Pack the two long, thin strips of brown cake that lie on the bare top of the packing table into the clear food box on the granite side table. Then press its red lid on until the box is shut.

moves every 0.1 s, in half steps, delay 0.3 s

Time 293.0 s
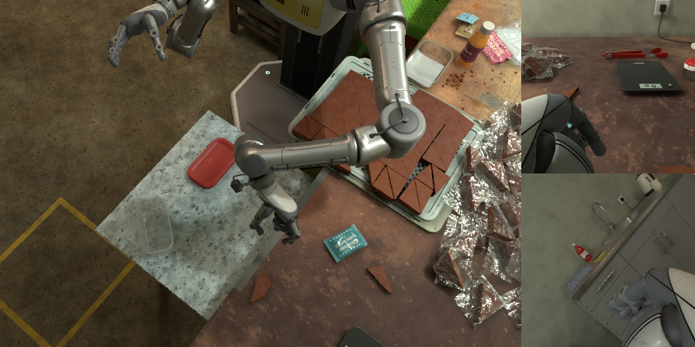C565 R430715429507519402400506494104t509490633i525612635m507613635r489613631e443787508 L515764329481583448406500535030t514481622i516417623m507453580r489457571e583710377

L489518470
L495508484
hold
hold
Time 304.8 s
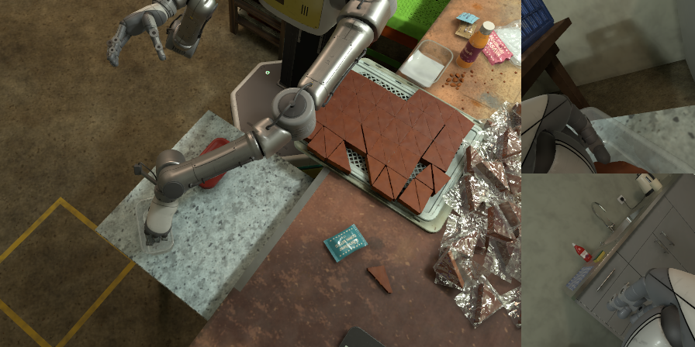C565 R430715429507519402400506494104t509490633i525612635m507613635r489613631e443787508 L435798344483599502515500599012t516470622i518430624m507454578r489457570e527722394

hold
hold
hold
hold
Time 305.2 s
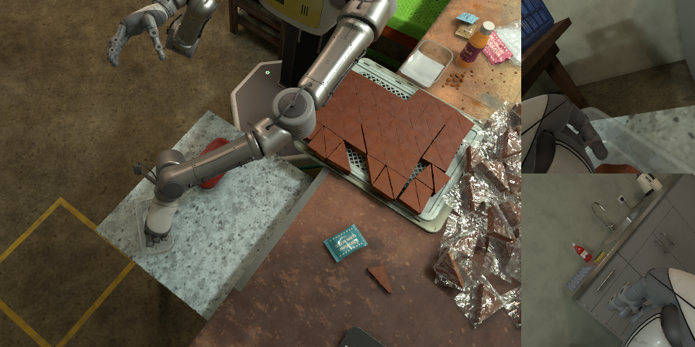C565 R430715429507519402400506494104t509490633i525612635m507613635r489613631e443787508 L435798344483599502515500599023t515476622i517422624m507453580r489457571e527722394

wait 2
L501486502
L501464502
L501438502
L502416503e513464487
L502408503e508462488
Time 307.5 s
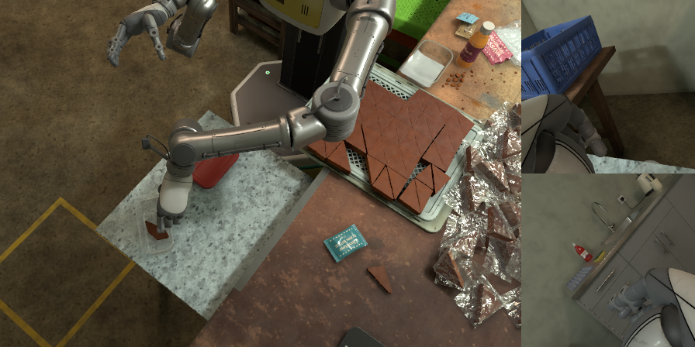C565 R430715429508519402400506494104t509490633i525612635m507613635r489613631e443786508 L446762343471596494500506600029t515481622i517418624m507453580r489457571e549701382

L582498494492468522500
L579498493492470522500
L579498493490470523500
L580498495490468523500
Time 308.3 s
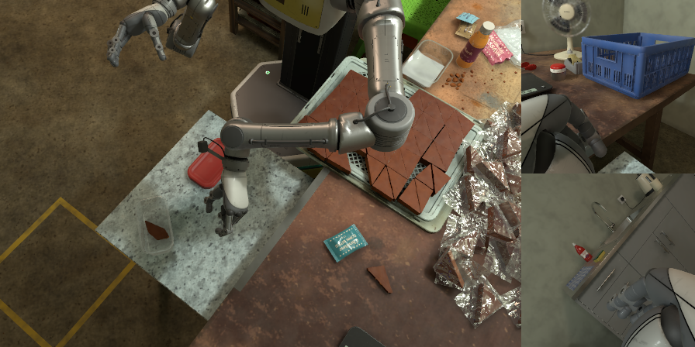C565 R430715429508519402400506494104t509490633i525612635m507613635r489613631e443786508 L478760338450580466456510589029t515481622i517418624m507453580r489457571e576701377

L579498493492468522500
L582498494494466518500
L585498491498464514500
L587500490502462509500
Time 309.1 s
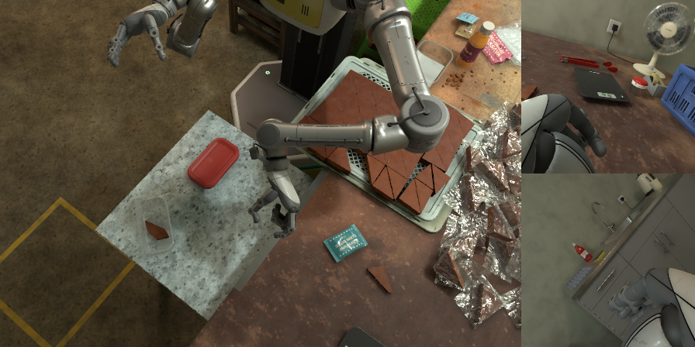C565 R430715429507519402400506494104t509490633i525612635m507613635r489613631e443786508 L511758334452560436419499559029t515481622i517418624m507453580r489457571e595705379

L584502490515462496500e517478505
L584500490513462497500e514480504
L585500489513462497500e514482504
L585502489513462497500
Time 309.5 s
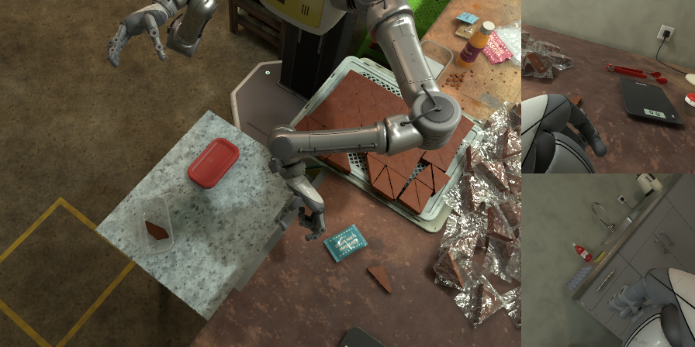C565 R430715429507519402400506494104t509490633i525612635m507613635r489613631e443786508 L532760330473566430406495533029t515481622i517418624m507453580r489457571e601702380

L584502487514464499500
L584502487514464499500
L584502487513464497500e511490504
L584502487513462497500e508488504
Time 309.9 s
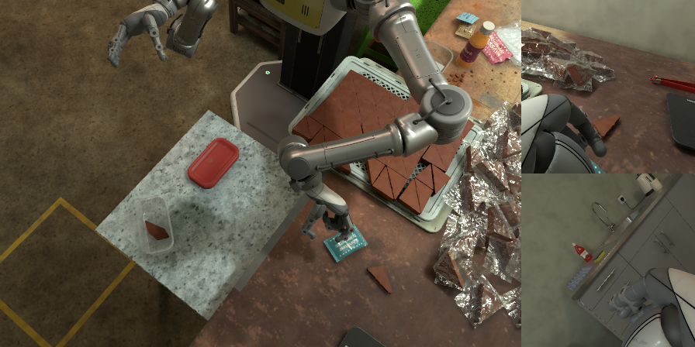C565 R430715429507519402400506494104t509490633i525612635m507613635r489613631e443786508 L550761328492573432400495506029t515481622i517418624m507453580r489457571e605698381

L580506488513464497500e507498502
L574518490513468497500e506510501
L555530492509476498500
L530536496504486499500
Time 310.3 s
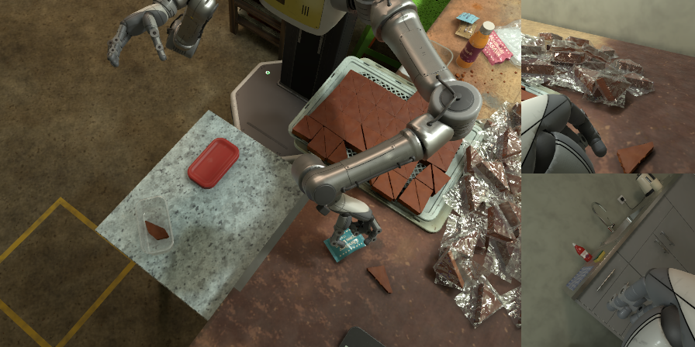C565 R430715429507519402400506494104t509490633i525612635m507613635r489613631e443787508 L568762325510579440402497480029t515481622i517418624m507453580r489457571e610696383

L511530501
L502514503
hold
hold
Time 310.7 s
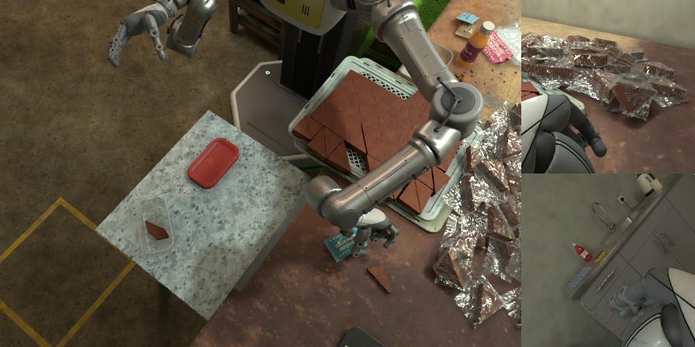C565 R430715429507519402400506494104t509490633i525612635m507613635r489613631e443787508 L580768323520583448407500463029t515481622i517418624m507453580r489457571e611699383

hold
hold
hold
hold
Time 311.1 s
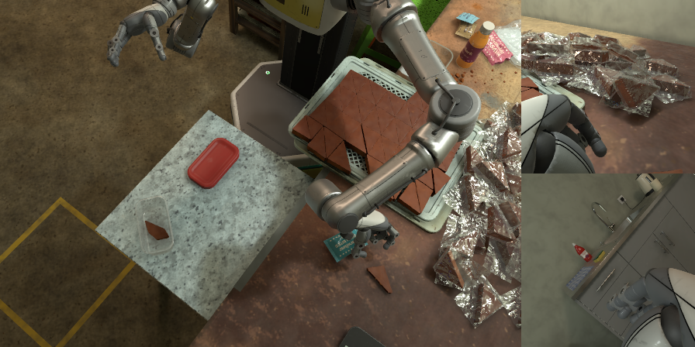C565 R430715429507519402400506494104t509490633i525612635m507613635r489613631e443787508 L580770323521583448407500463029t515481622i517418624m507453580r489457571e611700383

L497498502
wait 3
L511508478t500499500
L522522454
L528532442
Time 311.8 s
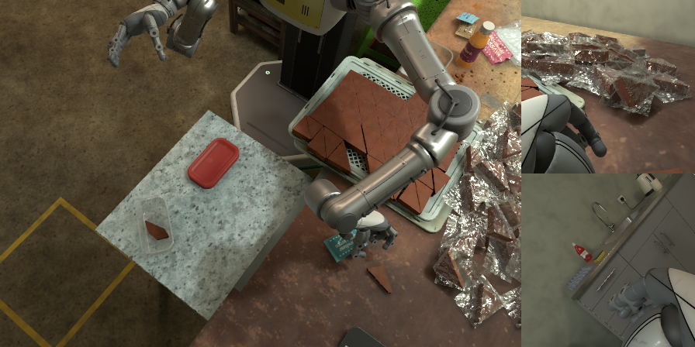C565 R430715429507519402400506494104t509490633i525612635m507613635r489613631e443787508 L580771323521583448407500463029t515481622i517418624m507453580r489457571e611700383

L523534446
L516534462
L508534481499502498500
L505530493
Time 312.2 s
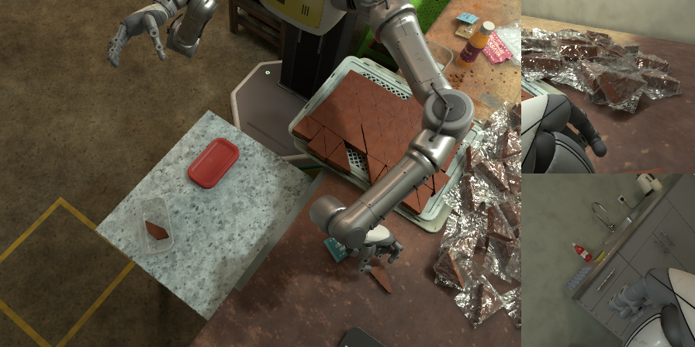C565 R430715429507519402400506494104t509490633i525612635m507613635r489613631e443787508 L584776314521583449407500462028t515480622i517418624m507453580r489457571e609703382

L500522500
L500512503
hold
hold
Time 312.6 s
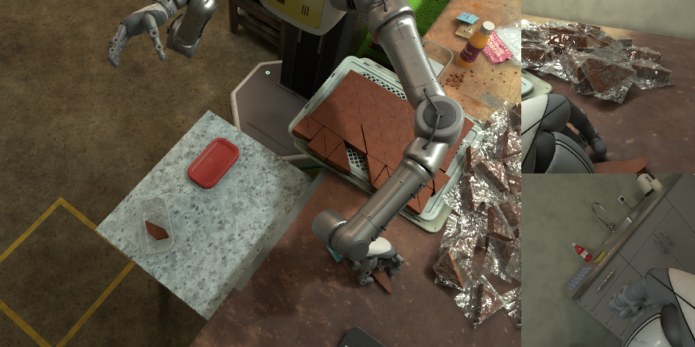C565 R430715429507519402400506494104t509490633i525612635m507613635r489613631e443787508 L586782309521583448407501463028t515480622i517418624m507453580r489457571e605707381

Lt500501501
Lt500500501i500502500
L500500503t500496501i500506500
Lt501493501i500509500
L501498504t501490500i500505500
L502498503t501496500i501505500
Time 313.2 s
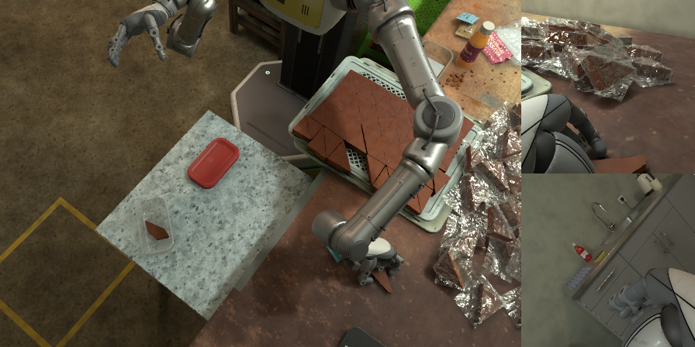C565 R430715429507519402400506494104t509490633i525612635m507613635r489613631e443787508 L586783309521583448407500463027t515479622i517419624m507453580r489457571e605708381

Lt501496500i501504500
Li501504499m500500499
Lt500498500i500503499m500500497r500500498
Lt500497499i500503499m500500496r500500497
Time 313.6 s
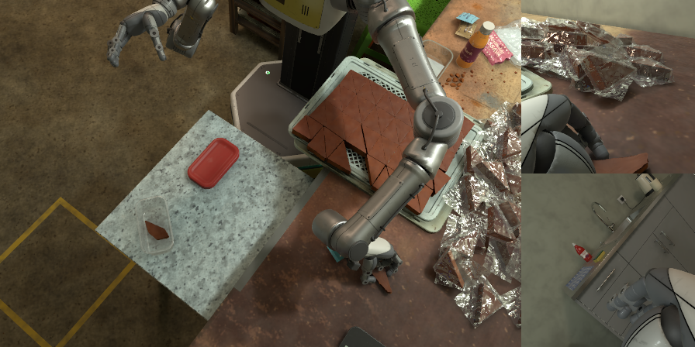C565 R430715429507519402400506494104t509490633i525612635m507613635r489613631e443787508 L586783309521583448407500463016t516471622i517426624m507453580r489457571e605708381

Lr500500497
L500494503m500500497r500499497
L500482503t500498500i500502500
L500464503
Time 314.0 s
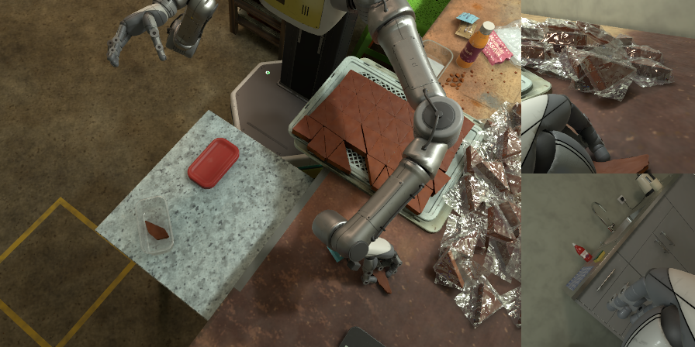C565 R430715429507519402400506494104t509490633i525612635m507613635r489613631e443787508 L586783309521583448407501463012t516470622i518430623m507453577r489457569e605708381

L500440503r500500499
L500424503
L500424503m500500501r500500501
L500436503
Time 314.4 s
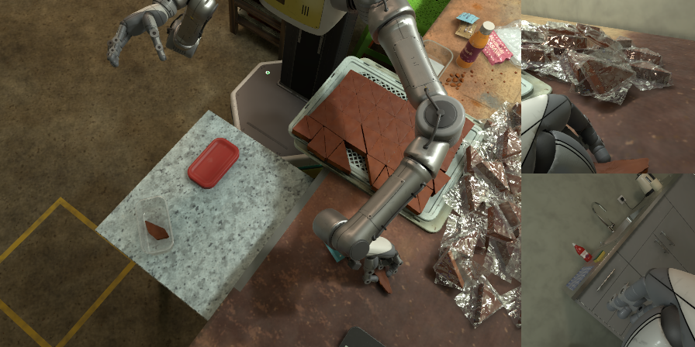C565 R430715429507519402400506494104t509490633i525612635m507613635r489613631e443787508 L586781309521583448407501463010t517469622i518431623m507453575r489456567e606706381

L500460503m500500502r500500502
hold
Lm500500502r500501501
Lr500501501
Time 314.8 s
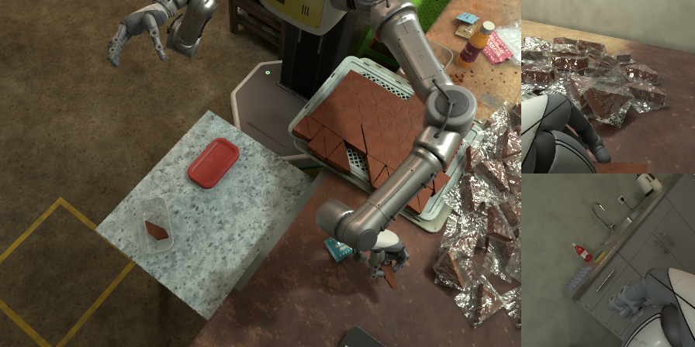C565 R430715429507519402400506494104t509490633i525612635m507613635r489613631e443787508 L586766310521583448407500463010t517468622i518431623m507453575r489456567e609699382

Lt500500501
Lm500500501r500500501
L487494503498504501500
L455490508497512500500t500499499
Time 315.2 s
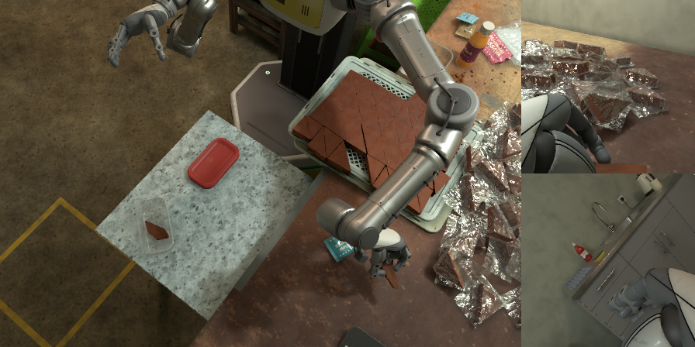C565 R430715429507519402400506494104t509490633i525612635m507613635r489613631e443787508 L586765309521583448407501463010t517468622i518431623m507453577r489456568e609698382

L422486514496520501500i500501500
L398484517494526499500m500500501
L390482516493528501500
L387482515493530501500r500500501
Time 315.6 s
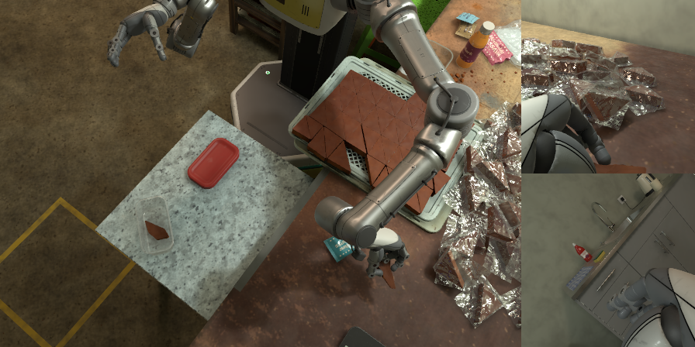C565 R430715429507519402400506494104t509490633i525612635m507613635r489613631e443787508 L583764310519583447406500466010t516469623i518431623m507453578r489456569e608698382

L388482517493530501500
L388482517494528499500
L388480517494528499500
L390480519494530499500
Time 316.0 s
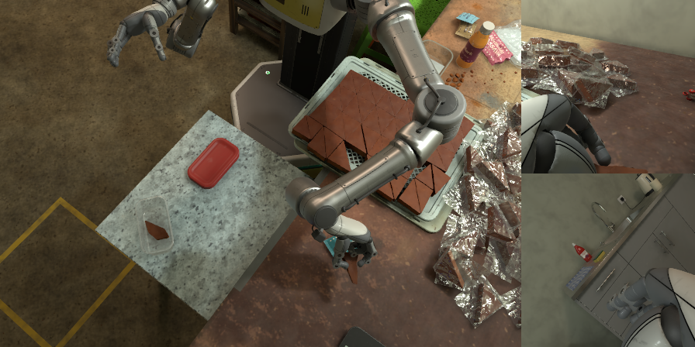C565 R430715429507519402400506494104t509490633i525612635m507613635r489613631e443787508 L560761312508580441401499485010t517468622i518431624m507454578r489456569e600697380

L389482521496530498500
L391482523498530497500
L389480527499530496500
L391480533501530494500
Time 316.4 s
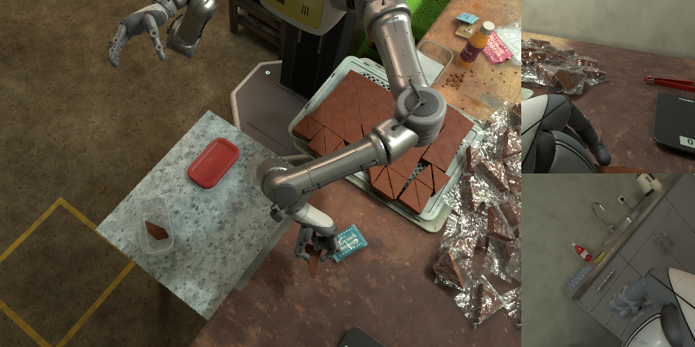C565 R430715429507519402400506494104t509490633i525612635m507613635r489613631e443787508 L537757315496578437400499506010t517469622i518431624m507454578r489456570e589696378

L392480537503530490500
L394478540504530489500
L395478545506528485500
L396478549508528484500
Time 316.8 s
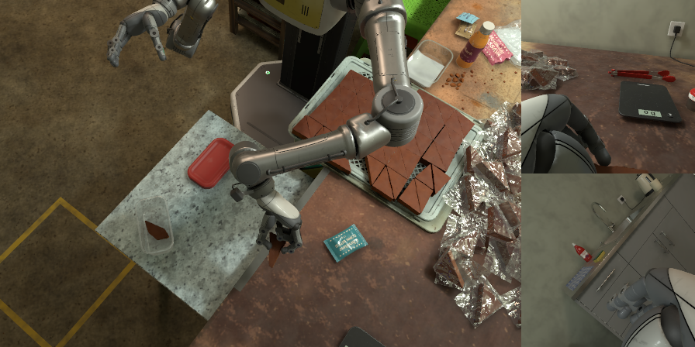C565 R430715429507519402400506494104t509490633i525612635m507613635r489613631e443786508 L514754320486578439404503526010t517469622i518431624m507454578r489456570e576695378

L397480551509528483500
L398480555509528480500
L401478558511528478500
L400478561513528477500
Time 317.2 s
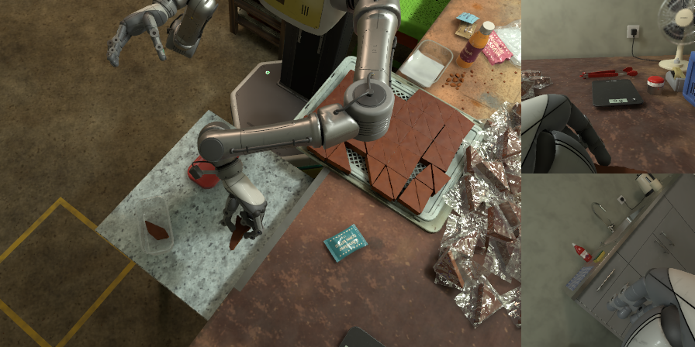C565 R430715429507519402400506494104t509490633i525612635m507613635r489613631e443786508 L492750329482582446412511545010t517469622i518431624m507454578r489456570e560693380

L403478561513526477500
L403480561510526477500
L406480559511526478500
L414482556511524478500
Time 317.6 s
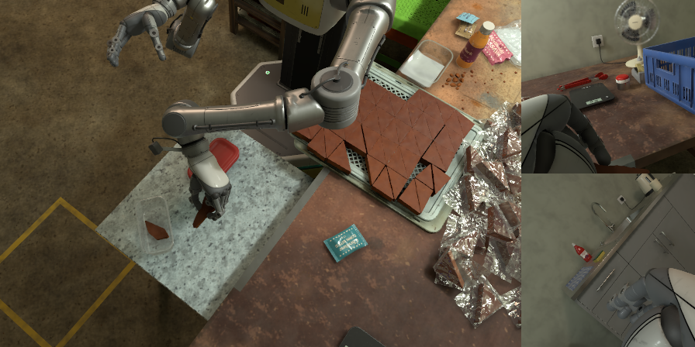C565 R430715429507519402400506494104t509490633i525612635m507613635r489613631e443786508 L472747341486589456425519563010t517469622i518431624m507454578r489456570e543689386

L426482546509522483500
L445488536507518487500
L463490524504512492500
L483496514
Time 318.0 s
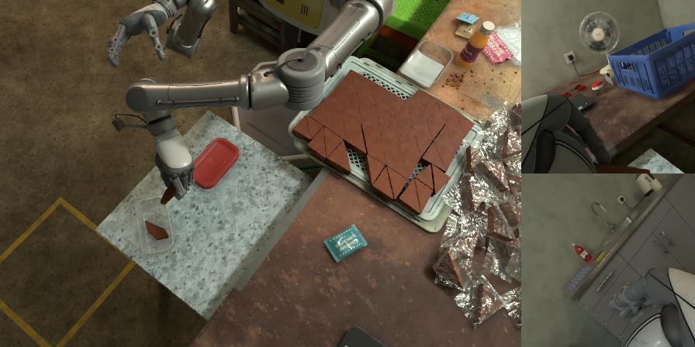C565 R430715429507519402400506494104t509490633i525612635m507613635r489613631e443786508 L452743353494594465441525577010t517469622i518431624m507454578r489456570e525687395

L495496504500502500500
L503498500
hold
hold
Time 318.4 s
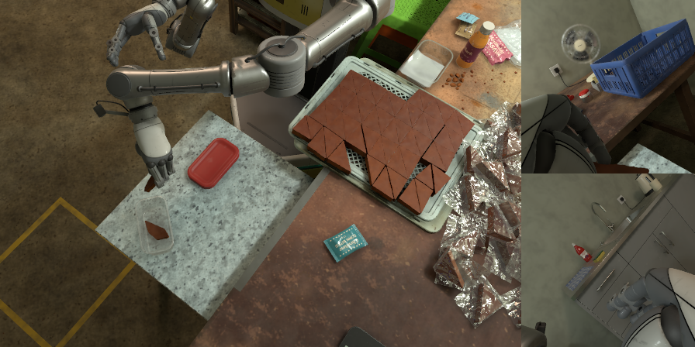C565 R430715429507519402400506494104t509490633i525612635m507613635r489613631e443786508 L444742359499595469450526582010t517469622i518431624m507454578r489456570e517687402

hold
L506498501
hold
L504498499
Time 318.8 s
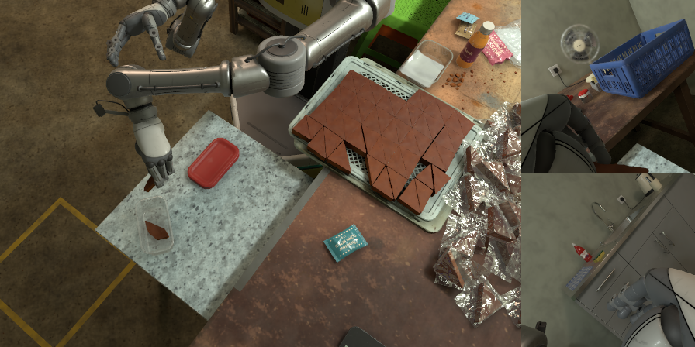C565 R430715429507519402400506494104t509490633i525612635m507613635r489613631e443786508 L444742359498595469450526582010t517469622i518431624m507454578r489456570e517687402

hold
hold
hold
R503504500e498508501 L504504502e497516500
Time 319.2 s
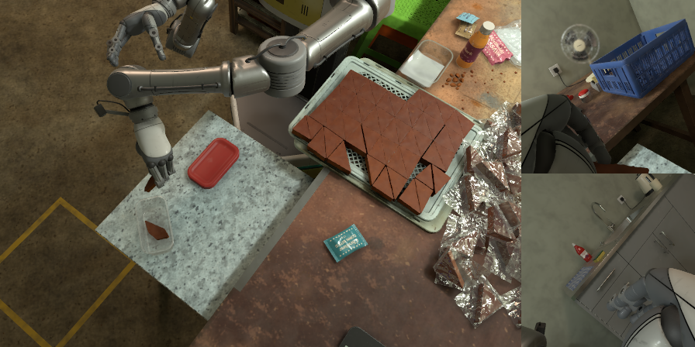C565 R430715429507519402400506494104t509490633i525612635m507613635r489613631e443787508 L444742359498595469450526582010t517469622i518431624m507454578r489456570e518686401

R503516500e498520501 L504516502e497528500
R501532502e498534501 L503532500e498540501
R501544502e502546506 L502544499e497548502
R501552502e506552511 L501552502e496554501
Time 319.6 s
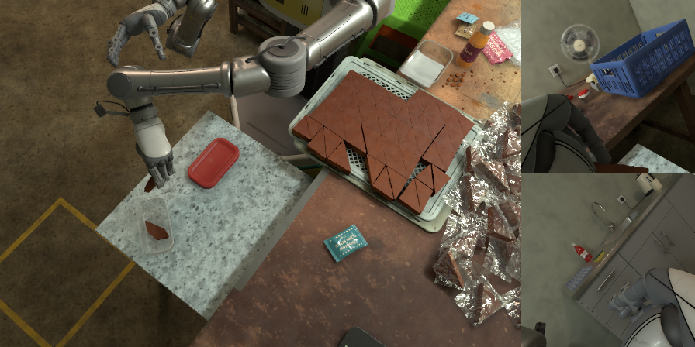C565 R430715429507519402400506494104t509490633i525612635m507613635r489613631e443787508 L444742359498595469450526582010t517469622i518431624m507454578r489456570e518687401

R503550500e506552511 L502550503e496552501
R503544500e504548505 L502546503e497550502
R503540500e501544502 L503540500e497546502
R501540502e500542500 L503538500e497546502
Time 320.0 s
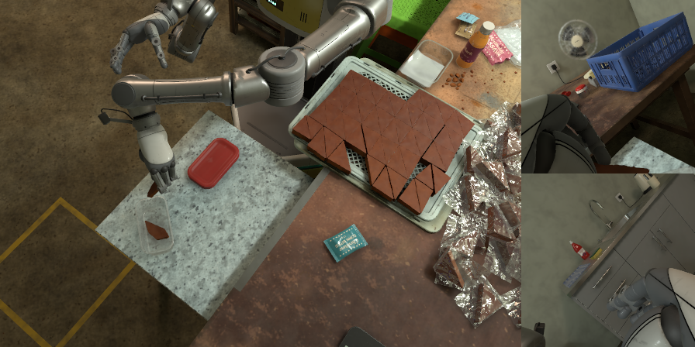C565 R430724429507519402400506494104t509490633i525612635m507613635r489613631e443795510 L444751358498595469450526582010t517469622i518431624m507454578r489456570e518696401

R501540502e497542500 L503538500e497546502
R502542503e498544501 L501542502e497548502
R504540502e500544500 L501542502e497546502
R503540500e500542500 L503540500e497546502
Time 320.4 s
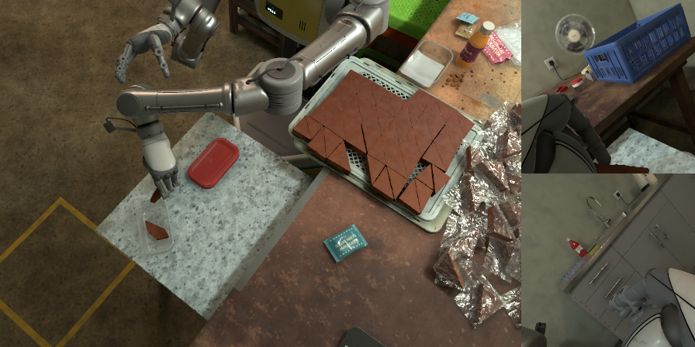C565 R430733429507519402400506494104t509490633i525612635m507613635r489613631e444804510 L444760359498595469450526582010t517469622i518431624m507454578r489456570e518705401

R503532500e495538494 L503532500e498542501
R501520502e491526489 L503520500e498532501
hold
hold
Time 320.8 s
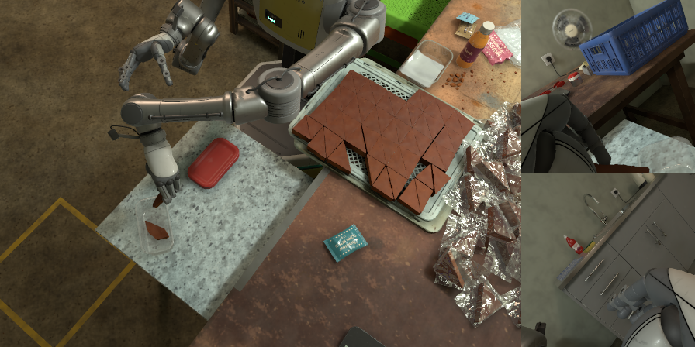C565 R430741429507519402400506494104t509490633i525612635m507613635r489613631e444813510 L444768359498595469450526582010t517469622i518431624m507454578r489456570e518714401

L502496503
R503500500
hold
hold
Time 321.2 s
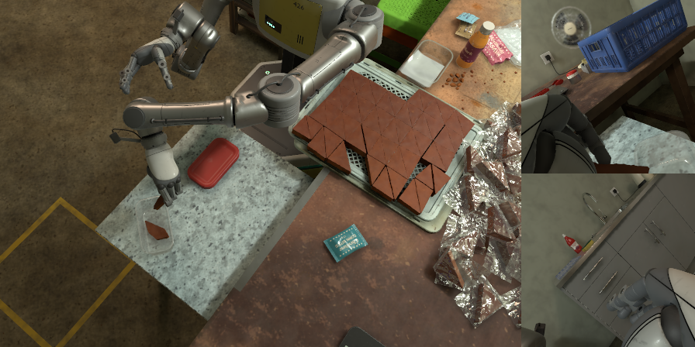C565 R430745429507518402400506494104t509490633i525612635m507613635r489613631e443816508 L444772358498595469450526582010t517469622i518431624m507454578r489456570e518717401

L490504487
L468512466
L460528455500502500500
L463544460
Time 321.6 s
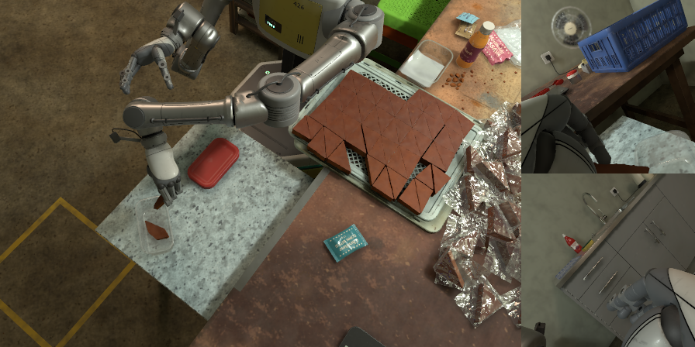C565 R430745429507519402400506494104t509490633i525612635m507613635r489613631e443816508 L444772359498595469450526582010t517469622i518431624m507454578r489456570e518717401

L477556475
L490560490
L499558498
L503552500
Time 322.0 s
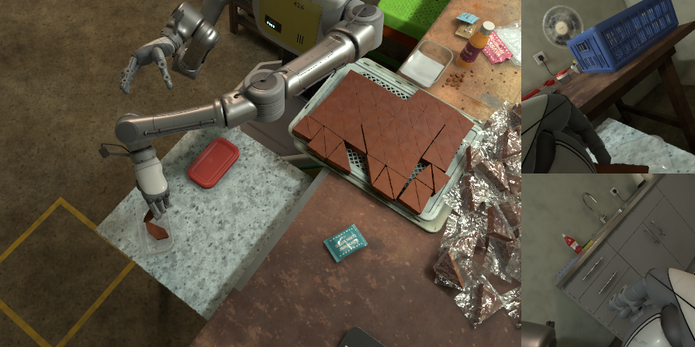C565 R430745429507519402400506494104t509490633i525612635m507613635r489613631e443816508 L436779350499595470450526583010t517469622i518431624m507454578r489456570e509723408

L504542502
L504532502
L502520503
hold
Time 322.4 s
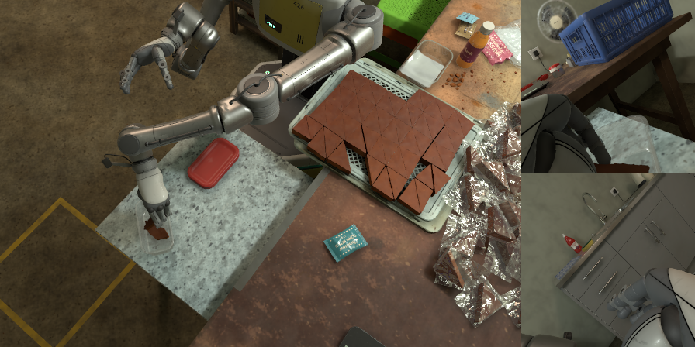C565 R430745429507519402400506494104t509490633i525612635m507613635r489613631e443816508 L435791349498595469450526583010t517469622i518431624m507454578r489456570e506731411

hold
hold
hold
hold
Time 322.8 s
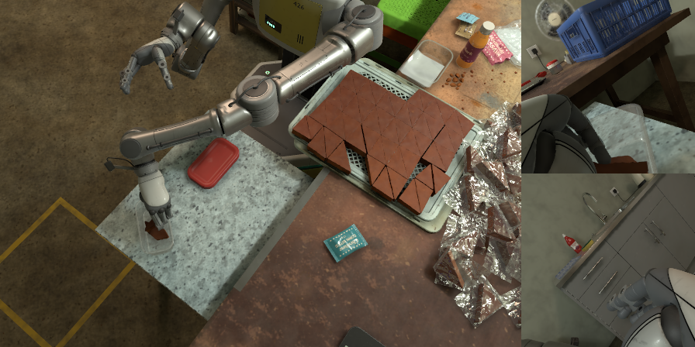C565 R430745429507519402400506494104t509490633i525612635m507613635r489613631e443816508 L435794350498595469451526583010t517469622i518431624m507454578r489456570e506734411

Li500501500
Lt500502500i500498500m500499501
Lt499505500i499494500r500500501
Lt499506500i499493499m500500502
Lt499505500i499494499
Li500497500
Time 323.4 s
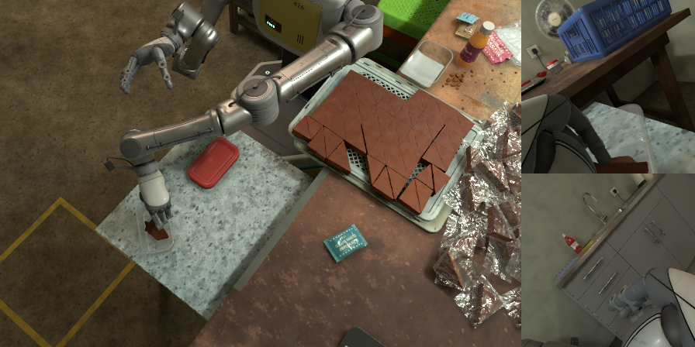C565 R430745429507519402400506494104t509490633i525612635m507613635r489613631e443816508 L435794350498595469450526583011t517469622i518431624m507453579r489456570e506734411

hold
hold
hold
hold
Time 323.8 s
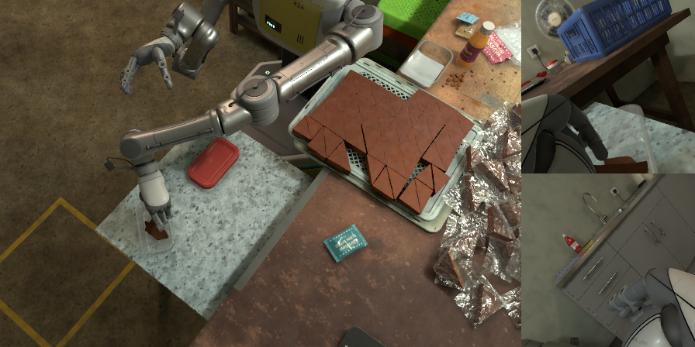C565 R430745429507519402400506494104t509490633i525612635m507613635r489613631e443816508 L435794350498595469450526583020t516475622i517423623m507453580r489456571e506734411

hold
hold
L503492500
L503474500
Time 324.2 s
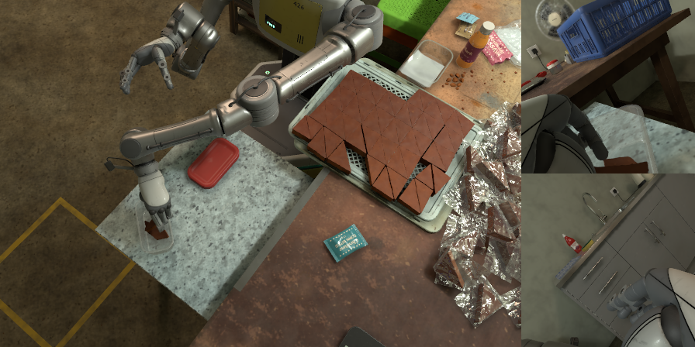C565 R430745429507519402400506494104t509490633i525612635m507613635r489613631e443816508 L435794350498595469450526583021t515475622i517423624m507453580r489456571e506734411

L504450502
L504426502
L509414508
L524420524
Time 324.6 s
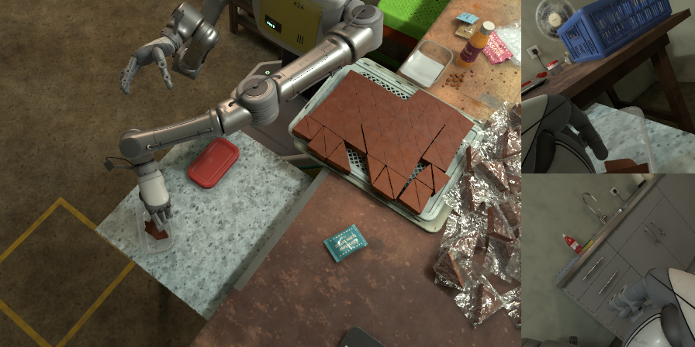C565 R430745429507519402400506494104t509490633i525612635m507613635r489613631e443817508 L435793350498595469450526583021t515475622i517423624m507453580r489456571e506733411

L538438539
L545462544
L538480539e536486471
L520492522
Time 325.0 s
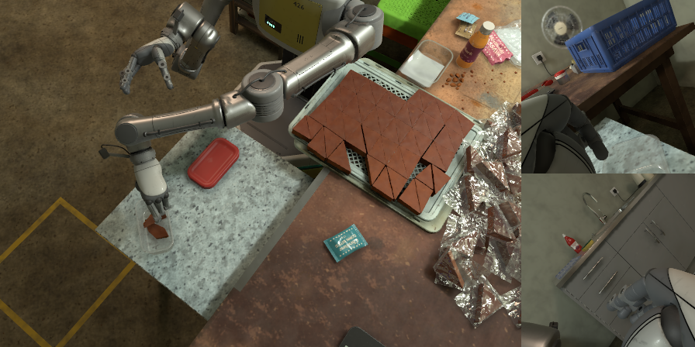C565 R430745429507518402400506494104t509490633i525612635m507613635r489613631e443817508 L437777352498595469451526583021t515475622i517423624m507453580r489456571e510722407

hold
hold
hold
L518466494t499503500i499497500
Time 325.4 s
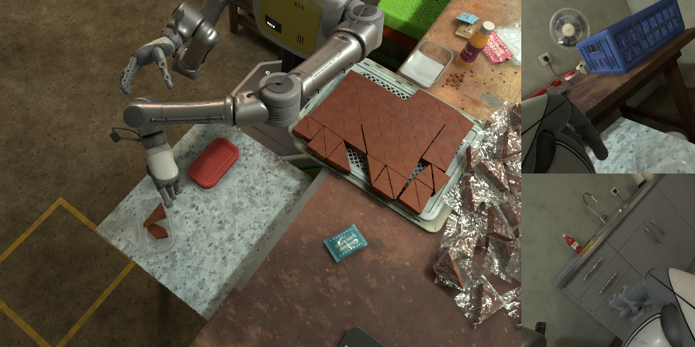C565 R430745429507518402400506494104t509490633i525612635m507613635r489613631e443817508 L443772359497595469451526583021t515475622i517423624m507453580r489456571e518717401

L538434483500500503500t499506500i499494500
L567424475497500512500t498509504i499491504
L591440474495500519500t498510507i500490507
L609458470493498526500t497511510i500492509
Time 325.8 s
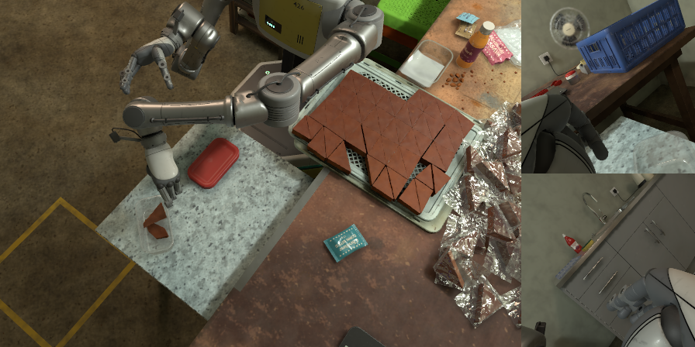C565 R430745429507519402400506494104t509490633i525612635m507613635r489613631e443817508 L444770358498595469451526583022t515476622i517423624m507453580r489456571e519716401

L617470471492498529500t497511508i500489508
L621480473491498530500t498510505i500489505
L621482473491498530500t498510502i500488502
L621484473491498530500t498510500i500490500
